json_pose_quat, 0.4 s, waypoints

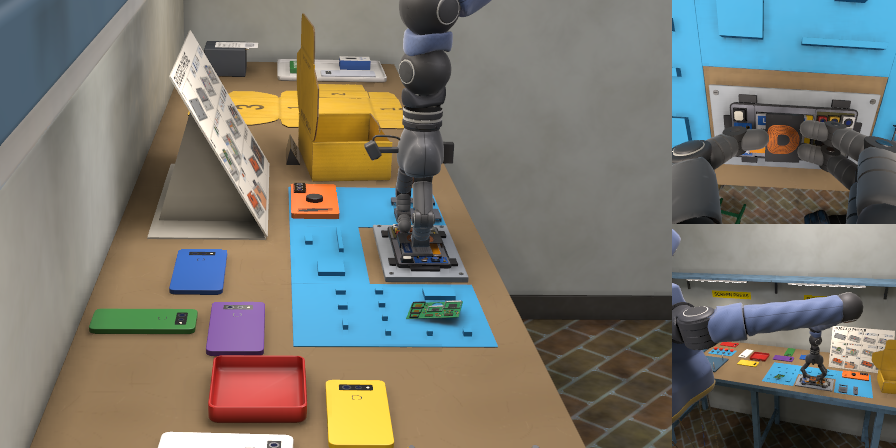R 741 -396 31, 0 1 -100, 27 -96 -1, 35, tips 0 -29 159, 15 28 160, -15 28 160. Base. Camera 514 1229 622, 20 -92 -33, -97 -22 3
{"arm": {"position": [0.741, -0.396, 0.031], "rotation": [0.004, -0.991, -0.134, 0.000], "gripper": 0.035, "thumb": [0.000, -0.029, 0.159], "index": [0.015, 0.028, 0.160], "middle": [-0.015, 0.028, 0.160]}, "base": [0.000, 0.000, 0.000]}

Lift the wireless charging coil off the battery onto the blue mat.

{"arm": {"position": [0.742, -0.396, 0.037], "gripper": 0.020, "thumb": [0.000, -0.027, 0.157], "index": [0.015, 0.026, 0.160], "middle": [-0.015, 0.025, 0.159]}}
